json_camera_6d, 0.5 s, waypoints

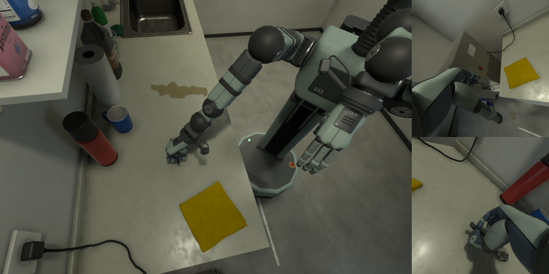R -112 91 777, -2 66 75, -98 15 -15, 0, tips 15 28 91, 17 44 92, 5 37 57, -8 35 51. L 231 23 444, -7 49 87, 55 -71 44, 81, tips 13 10 103, 18 -89 104, 3 -89 105, -11 -90 102. Camera 755, 7 -49 -87
{"right": {"position": [-0.112, 0.091, 0.777], "rotation": [0.216, 0.732, -0.646, -0.976, 0.152, -0.155], "gripper": 0.000, "thumb": [0.015, 0.028, 0.091], "index": [0.017, 0.044, 0.092], "middle": [0.005, 0.037, 0.057], "ring": [-0.008, 0.035, 0.051]}, "left": {"position": [0.231, 0.023, 0.444], "rotation": [-0.833, -0.508, 0.221, 0.550, -0.710, 0.441], "gripper": 0.081, "thumb": [0.013, 0.010, 0.103], "index": [0.018, -0.089, 0.104], "middle": [0.003, -0.089, 0.105], "ring": [-0.011, -0.090, 0.102]}}

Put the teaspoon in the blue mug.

{"right": {"position": [-0.117, 0.042, 0.739], "rotation": [0.190, 0.245, -0.951, -0.976, 0.155, -0.155], "gripper": 0.000, "thumb": [0.015, 0.032, 0.089], "index": [0.017, 0.042, 0.091], "middle": [0.005, 0.037, 0.057], "ring": [-0.008, 0.035, 0.051]}, "left": {"position": [0.230, 0.023, 0.445], "rotation": [-0.832, -0.509, 0.220, 0.550, -0.709, 0.441], "gripper": 0.081, "thumb": [0.013, 0.010, 0.103], "index": [0.018, -0.089, 0.104], "middle": [0.003, -0.089, 0.105], "ring": [-0.011, -0.090, 0.102]}}
